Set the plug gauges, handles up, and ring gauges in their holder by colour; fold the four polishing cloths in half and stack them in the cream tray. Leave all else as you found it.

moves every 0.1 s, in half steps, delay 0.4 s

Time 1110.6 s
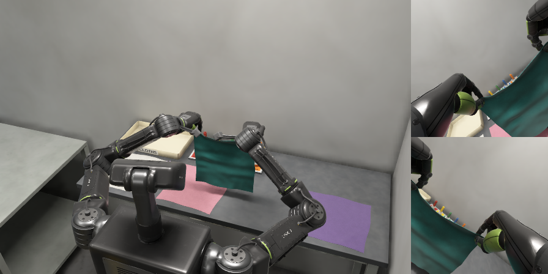C535 R525720552508591542519458589000t515544623i516558624m507544566r490542558l478541552e562730466 L477722570519591537458542420000t515455623i516442624m507455565r490458558l478459553e389725530

B526556500
B528560500
B529562500
B529564499
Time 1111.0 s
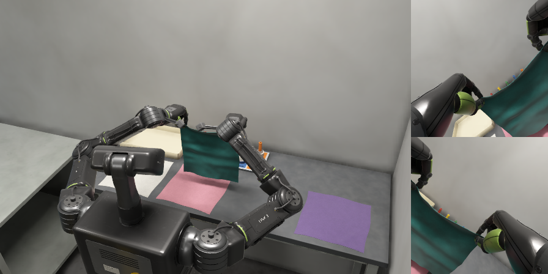C535 R512720565508591542519458589000t515544623i516558624m507544566r490542558l478541552e551730477 L464722584520591537458542420000t515455623i516442624m507455565r490458558l478459553e379725542

B529564499
B529563499
B529561500
B528560500
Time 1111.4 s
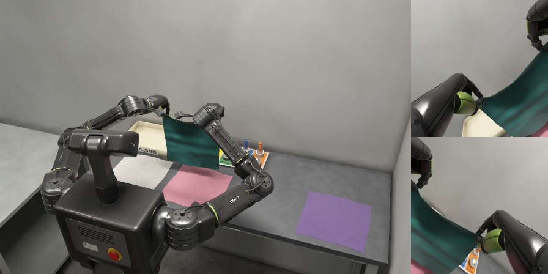C535 R489721589508591541519458589000t515544623i516558624m507544566r490542558l478541552e526730503 L441722608520591537458542420000t515455623i516442624m507455565r490458558l478459553e353725567

L501498496 B526557500
B524552499
B522547499
L505496493500500500500 B519542500
